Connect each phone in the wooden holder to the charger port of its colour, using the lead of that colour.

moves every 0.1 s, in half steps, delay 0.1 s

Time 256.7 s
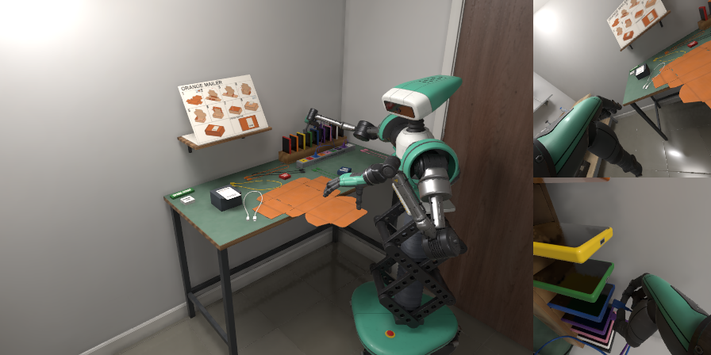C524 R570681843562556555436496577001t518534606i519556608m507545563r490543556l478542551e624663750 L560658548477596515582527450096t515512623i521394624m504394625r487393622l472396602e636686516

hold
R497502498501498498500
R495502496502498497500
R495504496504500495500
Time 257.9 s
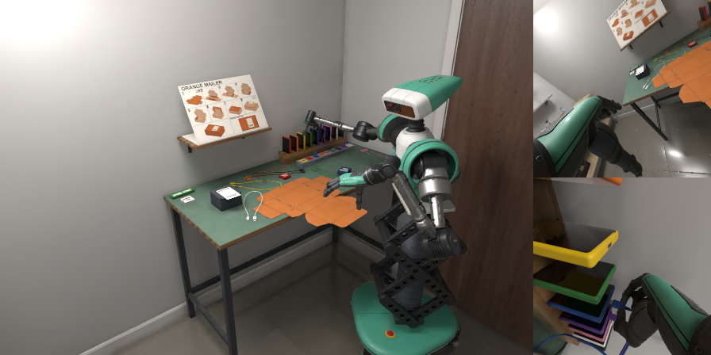C524 R570681843565551557436497576001t517535606i519556608m507545563r490543556l478542551e623663750 L560658548477596515582527450096t515512623i521394624m504394625r487393622l472396602e636686516

R495504496503500492500t504513493i502488493
R496504499506500492500t504512494i502489494
R496504499505498494500
Rt503511495i502490495
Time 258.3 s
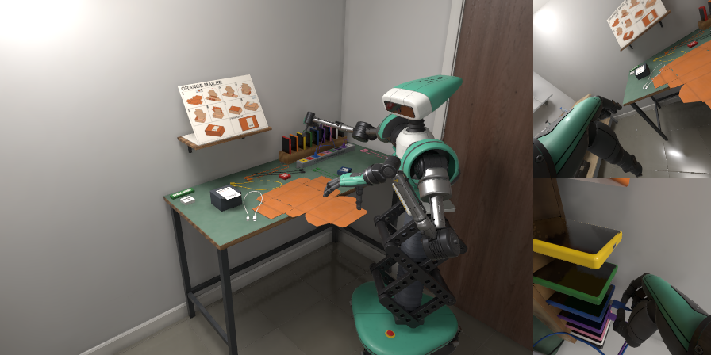C524 R569681842567546558435497576001t519534606i522556608m507545563r490543556l478542551e622664749 L560658548477596515582527450096t515512623i521394624m504394625r487393622l472396602e636686516

Rt502510495i499489493
hold
Ri500489494
Ri502491495
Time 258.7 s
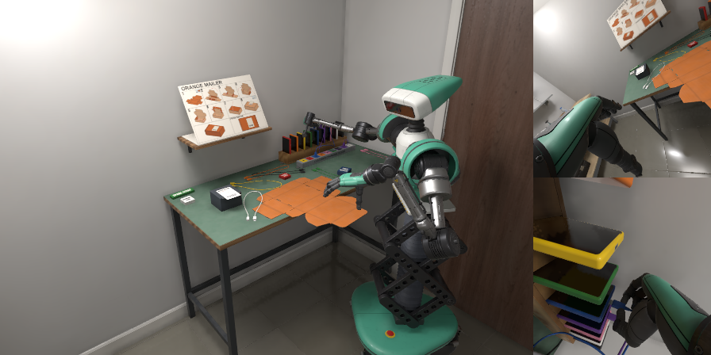C524 R569681842567546558435498576001t518534606i519556608m507545563r490543556l478542551e623664749 L560658548477596515582527450096t515512623i521394624m504394625r487393622l472396602e636686516

hold
Rt503513494i502488493
Rt504521488i504481487m500499501r500499501l500500501
R497506500502500501500t505526482i504475480
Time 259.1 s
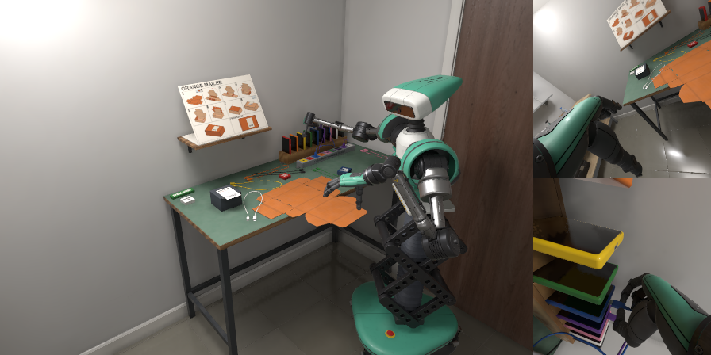C524 R569681842567546559435497576001t519535606i523556608m507545563r490543556l478542551e623664749 L560658548477596515582527450096t515512623i521394624m504394625r487393622l472396602e636686516

R498508499503500502500i502475479
R498508499503500502500t506527481i505476480m500500499r500501499l501500500
R499510502503500502500i506476482m500501499
R496512502503500502500t505527481
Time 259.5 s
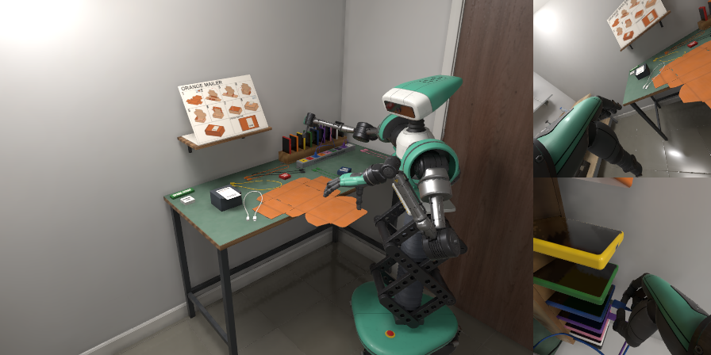C524 R569681842566546560435495576000t518535606i519555607m507545563r490543556l478542551e624664749 L561658548477596515582528450096t515512623i521394624m504394625r487393622l472396602e636686516

hold
hold
hold
R498512503500500500500
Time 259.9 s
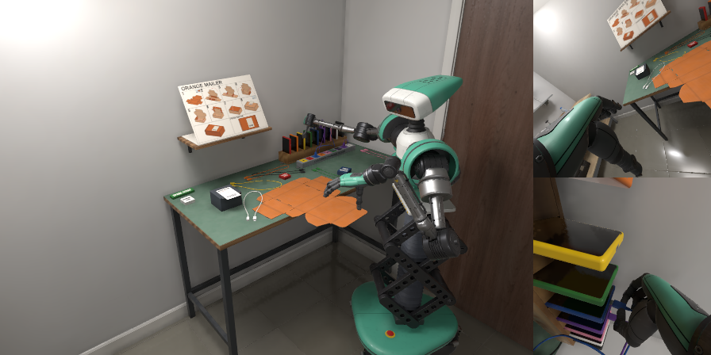C524 R569681842566546560435493576001t518535606i519556608m507545563r490543556l478542551e624665749 L561658548477596515582528450096t515512623i521394624m504394625r487393622l472396602e636686516

R496514505
R495516504502500501500
R495518504
R495520504
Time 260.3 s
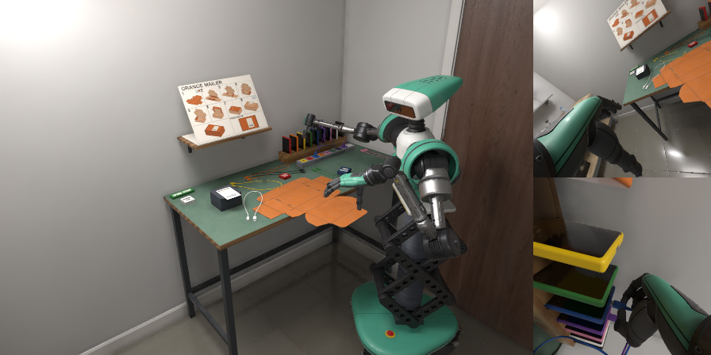C524 R569682842565546560435492576001t517535606i519556608m507545563r490543556l478542551e624665749 L561658548477596515582528450096t515512623i521394624m504394625r487393622l472396602e636686516

R495522504500500500500
hold
hold
hold
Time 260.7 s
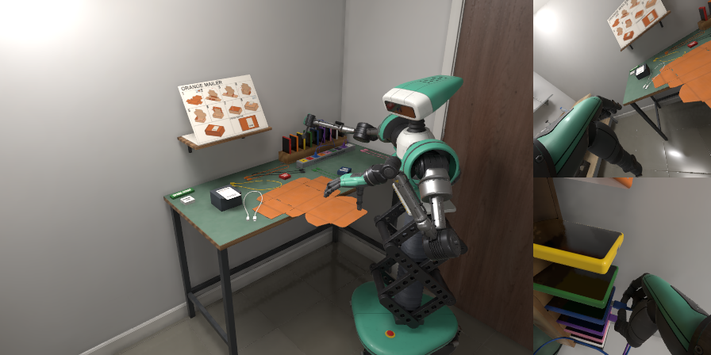C524 R569682842565546561436491576001t516535606i519556608m507545563r490543556l478542551e624665749 L561658548477596515582528450096t515512623i521394624m504394625r487393622l472396602e636686516

R496524505501500498500
R496526505t505526481i506475481
R495528504
R495530504500500500500
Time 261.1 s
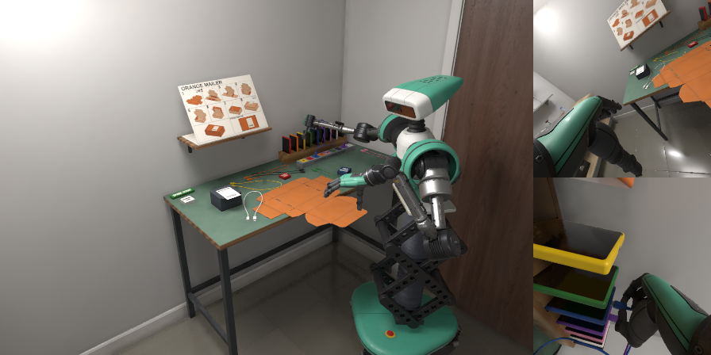C524 R569682842565545561436490576000t514536606i519556608m507545563r490543556l478542551e624665749 L561658548477596515582528450096t515512623i521394624m504394625r487393622l472396602e636686516

R496530505
R498530503500498500500
hold
hold
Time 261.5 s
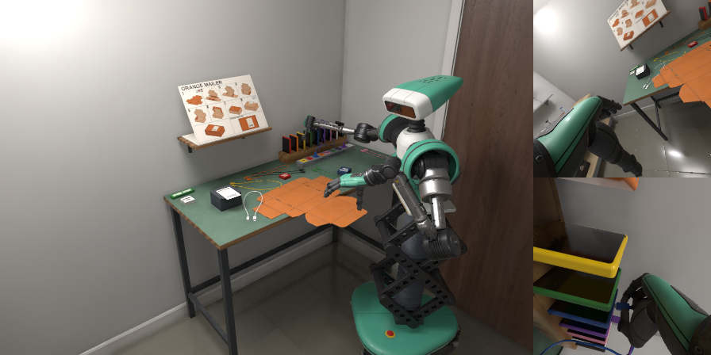C524 R568685842564546562435489576000t511538603i519556609m507545563r490543556l478542551e624666749 L560658548477596515582528450096t515512623i521394624m504394625r487393622l472396602e636686516

Rt509523486i506474479
hold
hold
hold
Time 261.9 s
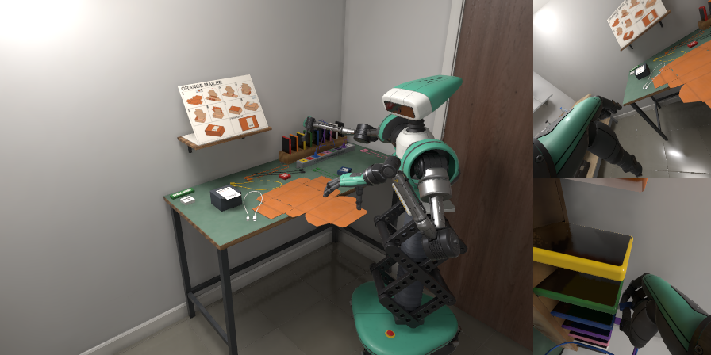C524 R568685843564546562435489576000t510539602i519556609m507545563r490543556l478542551e624666749 L560658548477596515582527450096t515512623i521394624m504394625r487393622l472396602e636686516

R500504500t511521489i506475480l500500499
R501500498t510517492i505478484
R502496497496500495500t510513494i504481487
R504492495493500492500t509512496i504483489
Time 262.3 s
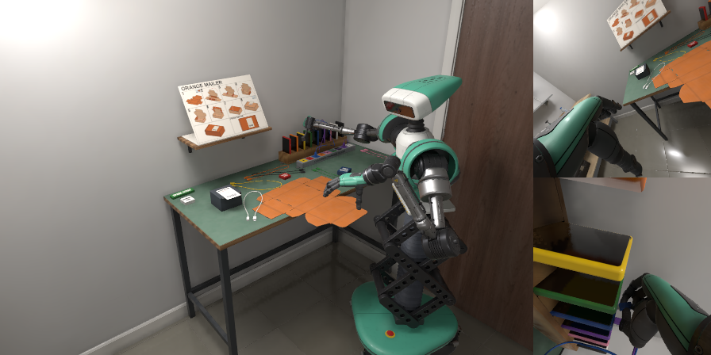C524 R569685842565545561435491576000t511538603i519556609m507545563r490543556l478542551e624666749 L560658548477596515582527450096t515512623i521394624m504394625r487393622l472396602e636686516

R502486497490500493500t508511496i503484490
R502480497492500494500t507511496i503485491
R502474497495500496500t505511495i503486491
R501470498t504511495
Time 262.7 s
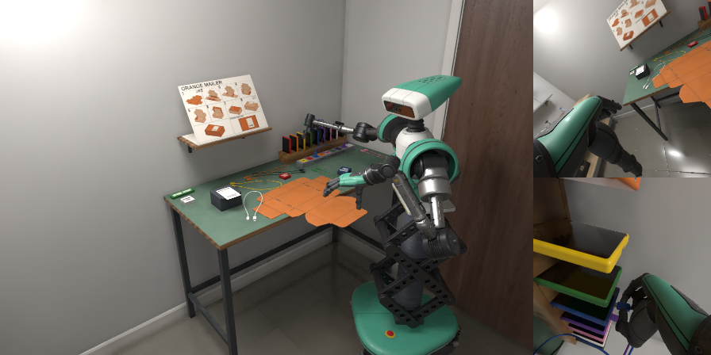C524 R569682842567546559435498576000t515536605i519557610m507545563r490543556l478542550e623664749 L560658548477596515582527450096t515512623i521394624m504394625r487393622l472396602e636686516

R501480498i502487492
hold
Rt504510496
hold
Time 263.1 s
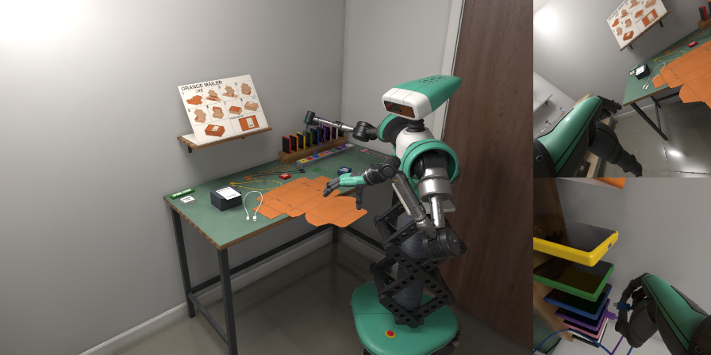C524 R569679841567546558435498576000t515535605i520557610m507545563r490543556l478542550e623664749 L560658548477596515582527450096t515512623i521394624m504394625r487393622l472396602e636686516

Ri501488492
hold
hold
hold
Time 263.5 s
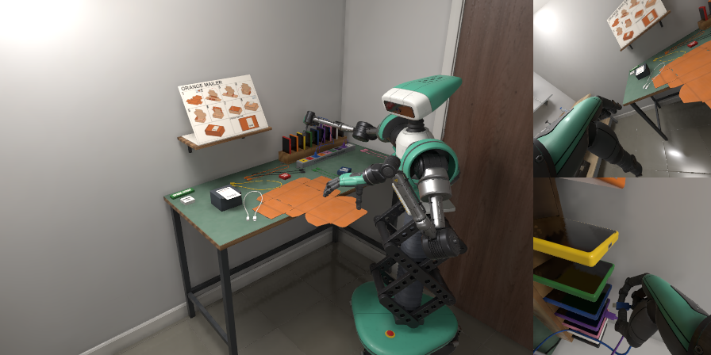C524 R569679842567546558435498576000t516536605i524556609m507545563r490543556l478542550e623664749 L560658548477596515582527450096t515512623i521394624m504394625r487393622l472396602e636686516

hold
hold
hold
hold
R505482494
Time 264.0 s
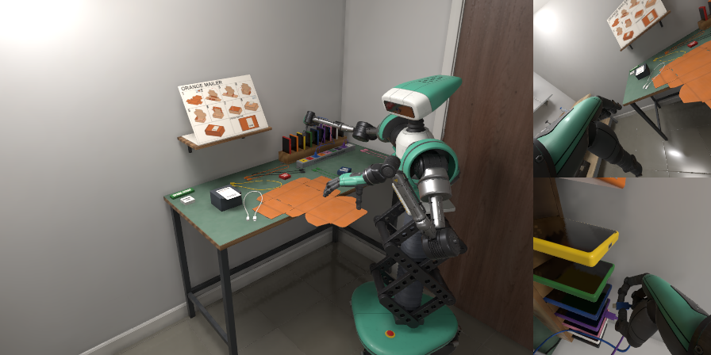C524 R569679842567546558435498576000t515536605i525556609m507545563r490543556l478542550e623664749 L560658548477596515582527450096t515512623i521394624m504394625r487393622l472396602e636686516

R512466487499500502500
R526460479495502506500
R538466473493504512500
R542484474490504517500e571470526
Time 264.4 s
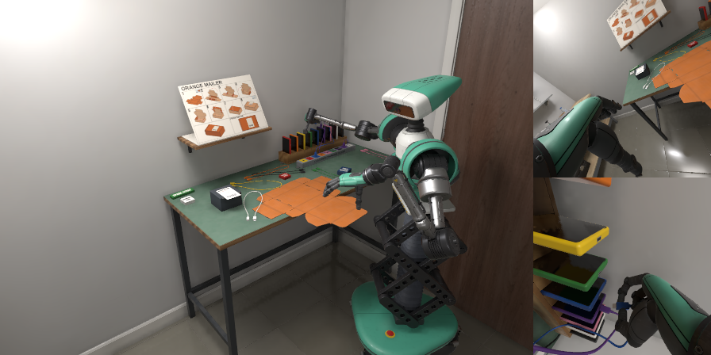C524 R573673838566549557436497576000t515536605i525556609m507545563r490543556l478542550e631662753 L560658548477596515582527450096t515512623i521394624m504394625r487393622l472396602e636686516

R542502477487506520500t505510496i496488492e570466523
R540512477486506522500e563484512
R538516476485506524500e553520500
R546518475484506528500
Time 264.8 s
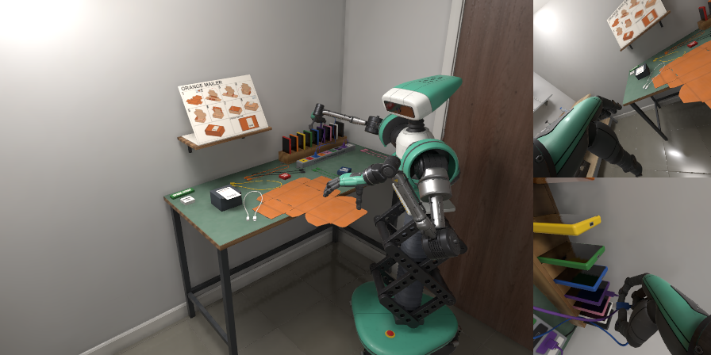C524 R581674833559563551439494579000t516536606i523556610m507545563r490543556l478542550e645659756 L560658548477596515582527450096t515512623i521394624m504394625r487393622l472396602e636686516

R558524476482508531500t505510495
R566526475479510534500
R578532469476512539500t502510496i498489493
R588538463474512545500
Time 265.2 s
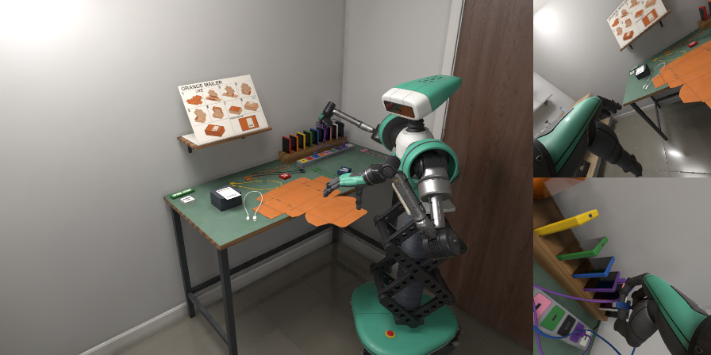C524 R592680827544582538445491583001t518535605i523556610m507545563r490543556l478542550e654677749 L560658548477596515582527450096t515512623i521394624m504394625r487393622l472396602e636686516

R593542463471514548500
R593542460471514548500
R591544459471512548500
R591546459470512550500e516562432
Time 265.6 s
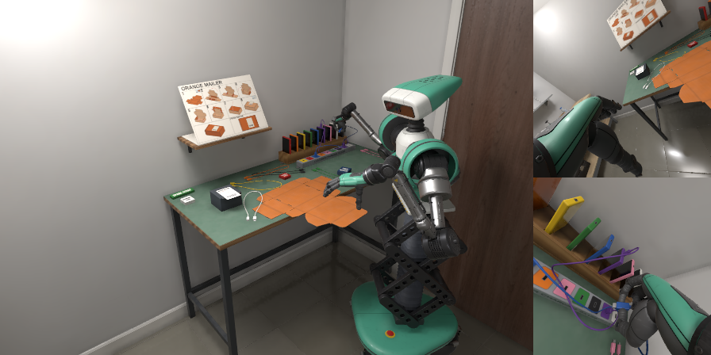C524 R611689818514598517456491589000t516535606i523556610m507545563r490543556l478542550e660695735 L560658548477596515582527450096t515512623i521394624m504394625r487393622l472396602e636686516

R590548460470512550500
R587550461471510548500
R577554461472510547500
R559560462476510539500
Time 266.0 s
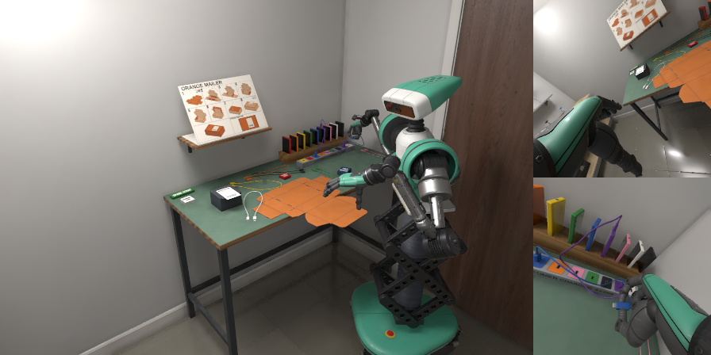C524 R628698809478598497466495594000t515535606i523556610m507545563r490543556l478542550e661705721 L560658548477596515582527450096t515512623i521394624m504394625r487393622l472396602e636686516

R521576468482506527500
R488586476489502514500
R466586482495502506500
R458576486
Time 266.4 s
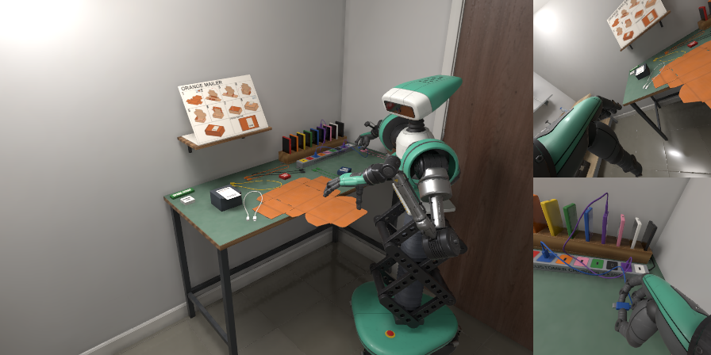C524 R631714802461591488470500596000t515536606i523556610m507545563r490543556l478542550e657711710 L560658548477596515582527450096t515512623i521394624m504394625r487393622l472396602e636686516

R461560488
R472544491
R482528494
R488516496
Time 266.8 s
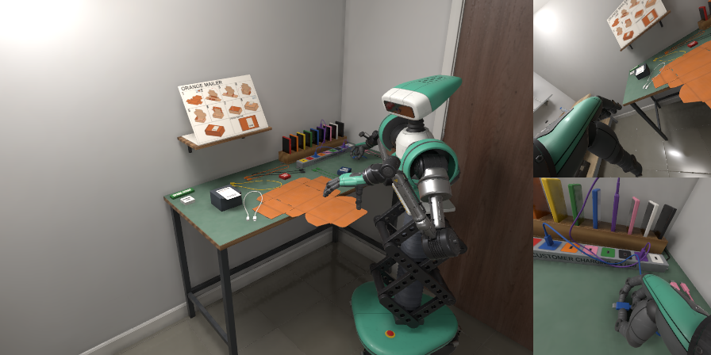C524 R624726800461591488471500596000t515536606i523556610m507545563r490543556l478542550e654713705 L560658548477596515582527450096t515512623i521394624m504394625r487393622l472396602e636686516

hold
hold
R500500500
Rt503508497i498490494m500499501r500499501l500500501
R500502500t502502499i496498496m500499505r500498503l501499503
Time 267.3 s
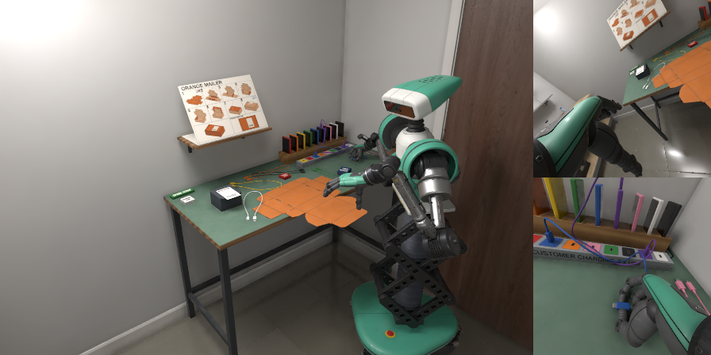C524 R623727799461591488471500596000t515536606i523556610m507545563r490543556l478542550e654713704 L560658548477596515582527450096t515512623i521394624m504394625r487393622l472396602e636686516

Rt502495502i495506498m500499508r500499505l501498507
Rt502493501i496508498m500501508r500498506l501498505
Rt502493501i498508499m500500506r500499504l500499503
R500500500t501494501m500499504l500500502
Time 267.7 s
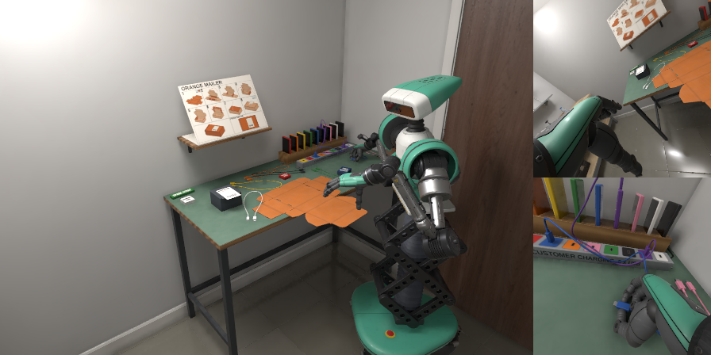C524 R623728799461591488471500596007t517532606i518562607m507545571r490541562l479540556e654713704 L560658548477596515582527450096t515512623i521394624m504394625r487393622l472396602e636686516

Rt500495501r500500502l500500502
Rt500497501
Rt500501500i500499500r500500503l500499502
Rt500505499i501496499m500500498r499500500l500500499
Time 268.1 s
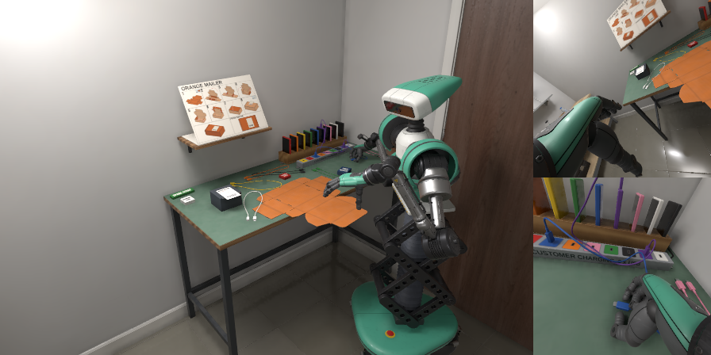C524 R623727799461591488471500596013t518527606i517566607m507543574r490541564l479540558e654713704 L560658548477596515582527450096t515512623i521394624m504394625r487393622l472396602e636686516

R502500501500498500500t500508498i501494498m500500497r500500497l501500497
R505498506500494500500t500507497i501494497m500500497r500500497l501501497
R510496510500488500500t499498501i499502501m500500502r500500502l500500502
R513498512501484498500i499504502m500500502r500499503l500500502
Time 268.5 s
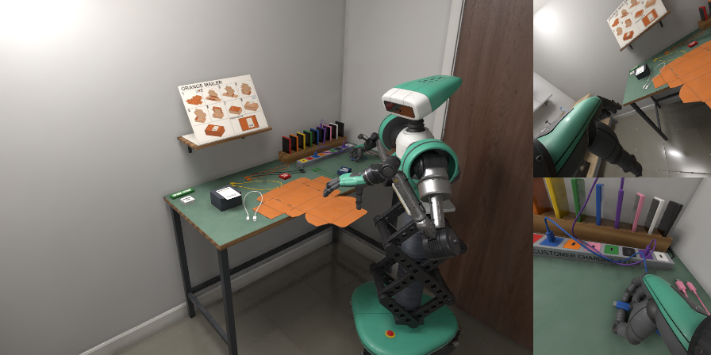C524 R623727800461591487468500595003t518534604i518561605m507543571r490540562l479540556e655712706 L560658548477596515582527450096t515512623i521394624m504394625r487393622l472396602e636686516

R513498512501484498500t499494502r500500502
R511498508502488501500t500497501m500500501r500500501l500500501
R510500507502492501500r500500501
R505502504500496500500
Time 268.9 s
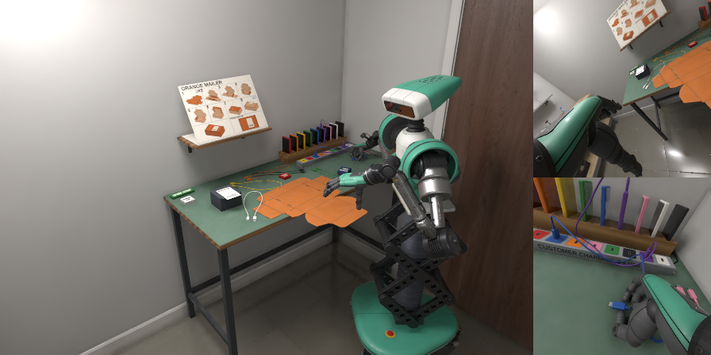C524 R626727802463591484459500591010t517529607i518565607m507543574r490540565l479539559e658711710 L560658548477596515582527450096t515512623i521394624m504394625r487393622l472396602e636686516

hold
hold
hold
R504500505500492500500
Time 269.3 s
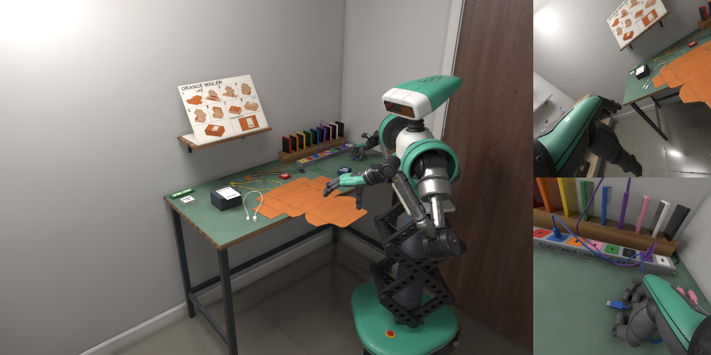C524 R626727802463591483457500591011t517528607i517565607m507543574r490540566l478539559e658710710 L560658548477596515582527450096t515512623i521394624m504394625r487393622l472396602e636686516

R507500510500482500500
R509500512500482500500
R507500510500486500500
R504502505500492500500
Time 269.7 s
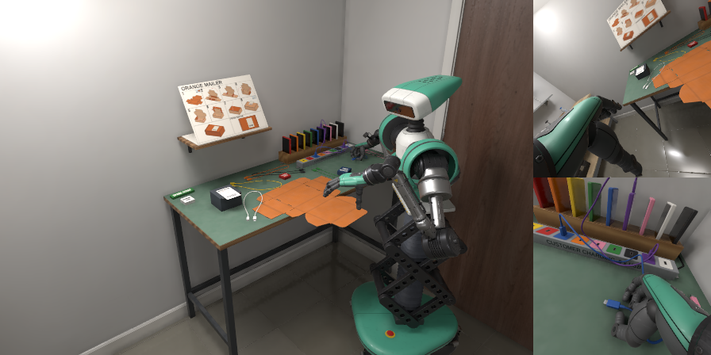C524 R628727804466592479447500585011t518528607i517565607m507543574r490540566l478539559e660708715 L560658548477596515582527450096t515512623i521394624m504394625r487393622l472396602e636686516

R502502501
hold
Rt500500499
R500502500
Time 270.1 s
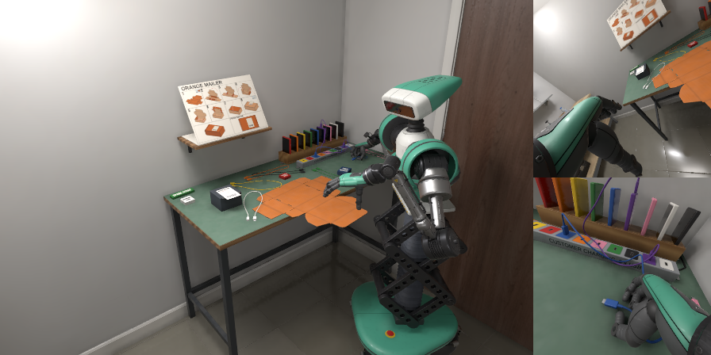C524 R628727804466592478446500584010t518529606i517565607m507543574r490540566l478539559e661708716 L560658548477596515582527450096t515512623i521394624m504394625r487393622l472396602e636686516

Rt499500500
hold
R498498499
R495494496
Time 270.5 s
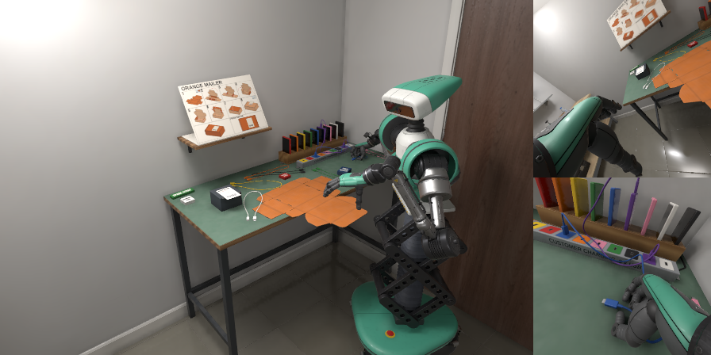C524 R628727804466592478446500584010t517529606i517565607m507543574r490540566l478539559e661708716 L560658548477596515582527450096t515512623i521394624m504394625r487393622l472396602e636686516

R495494496
R497494498
hold
R498498499
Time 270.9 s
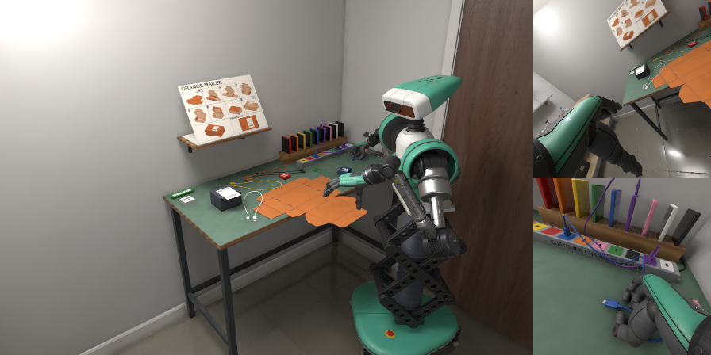C524 R627726804466592478446500584010t517529606i517565607m507543574r490540566l478539559e660708716 L560658548477596515582527450096t515512623i521394624m504394625r487393622l472396602e636686516

hold
hold
R498500499494500508500
R497500498491500516500
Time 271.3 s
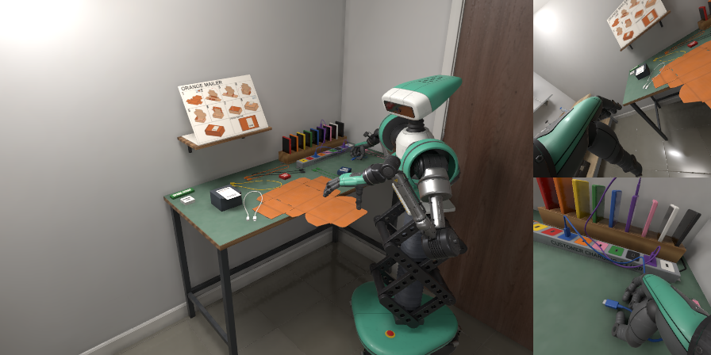C524 R627726804464590477446500584010t517529606i517565607m507543574r490540566l478539559e660708716 L560658548477596515582527450096t515512623i521394624m504394625r487393622l472396602e636686516

R497500498488500519500
R497498498490500517500
R497498498492500511500
hold
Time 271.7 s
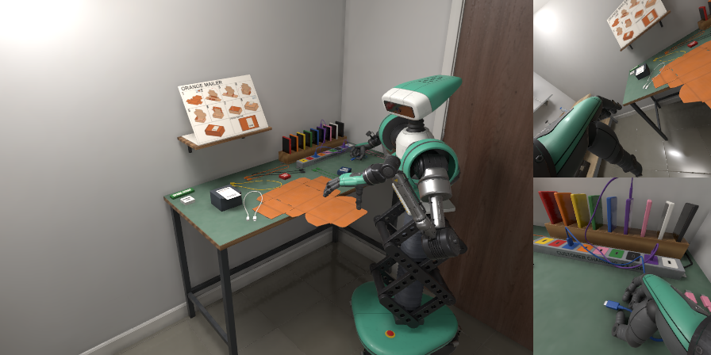C524 R626726803454584471446500584010t517529606i517565607m507543574r490540566l478539559e659707717 L560658548477596515582527450096t515512623i521394624m504394625r487393622l472396602e636686516

hold
hold
R498498499t500501500i500499500
R497496498t501503499i501497499m500500499r500500499l501500499
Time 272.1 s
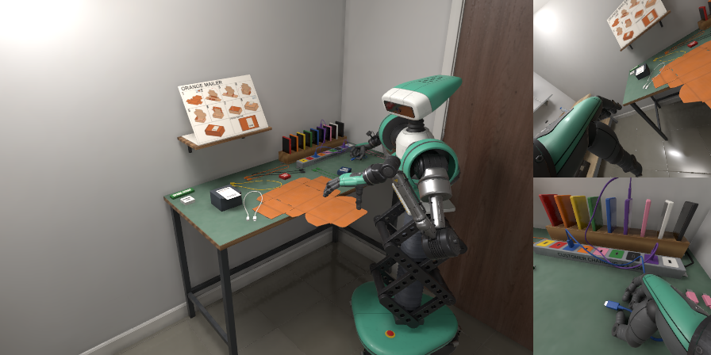C524 R626726803454584470446500584010t517529606i517565608m507543574r490540566l478539559e659707717 L560658548477596515582527450096t515512623i521394624m504394625r487393622l472396602e636686516

Rt501505500i501495500m500501500r500501500l501500500
hold
R500498500i500496501r500500501l500500501
Ri500496500
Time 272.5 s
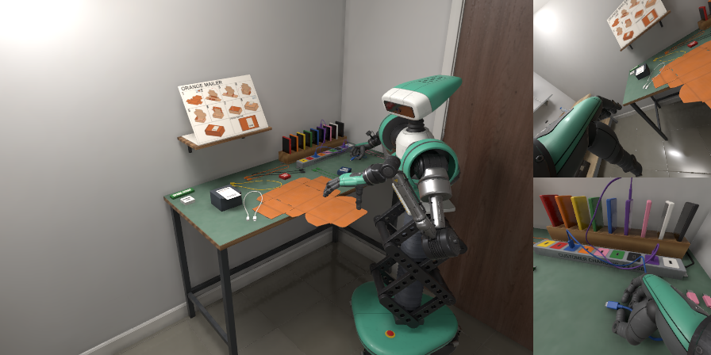C524 R625726802454584470446500584003t518533606i518560608m507544574r490541566l479539559e659707717 L560658548477596515582527450096t515512623i521394624m504394625r487393622l472396602e636686516

Rt499502500i500495500
Rt500502500i501495500
Rt500503500i501495500
Rt500500499i500499499
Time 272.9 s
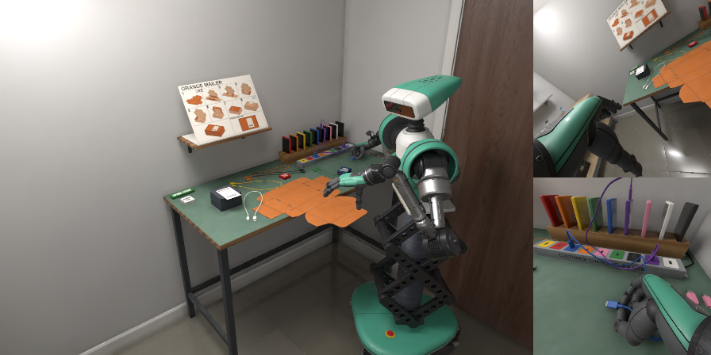C524 R625725802454584470446500584000t518535607i519555608m507544574r490540566l479539560e659707717 L560658548477596515582527450096t515512623i521394624m504394625r487393622l472396602e636686516

Rt500503498i500497498m500500498r500500498l500500498
Rm500500497r500500497
Rt500503499i500497499m500500497l501500497
Rt500500501i500500501m499500502r500500501l500500501
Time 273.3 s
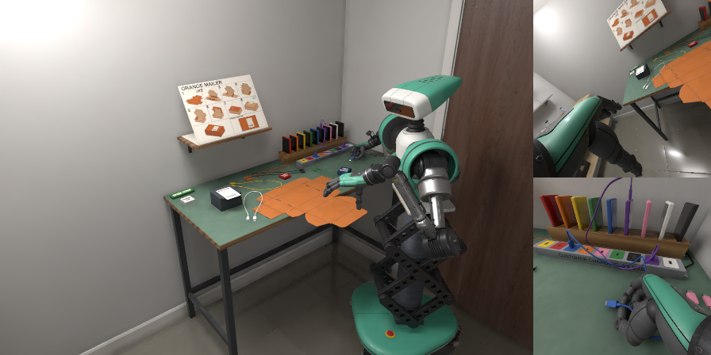C524 R625725802454584470446500584000t518538605i519552606m507544571r490540564l479539558e659707717 L560658548477596515582527450096t515512623i521394624m504394625r487393622l472396602e636686516

Rt500503501i500497501
hold
Rt500504501m500500501
Rt500504500i501496499
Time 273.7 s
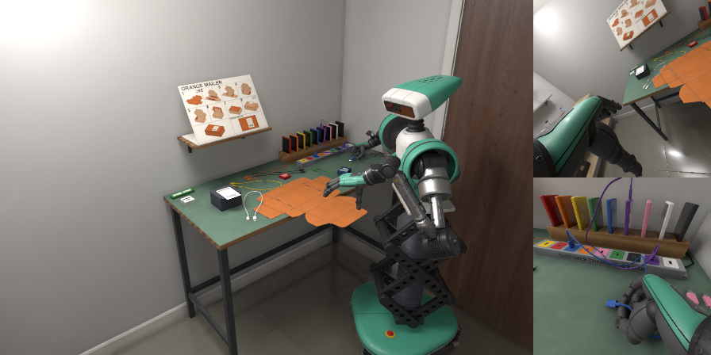C524 R625725802454584470446500584000t517539607i519551608m506544574r490540566l479539559e659707717 L560658548477596515582527450096t515512623i521394624m504394625r487393622l472396602e636686516

Rt500499500i499505500
Rt500493499i499510499
Rt500490500i498513499
Ri499509500
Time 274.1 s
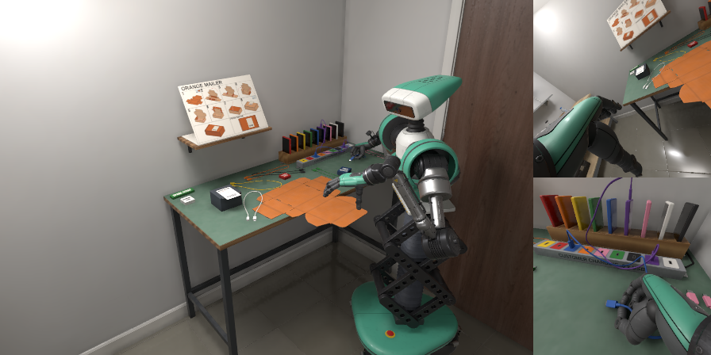C524 R625725802454584470446500584002t517535606i518560608m506544574r490540566l479539559e659707717 L560658548477596515582527450096t515512623i521394624m504394625r487393622l472396602e636686516

Rt500495500
hold
hold
hold
R500498500503500500500
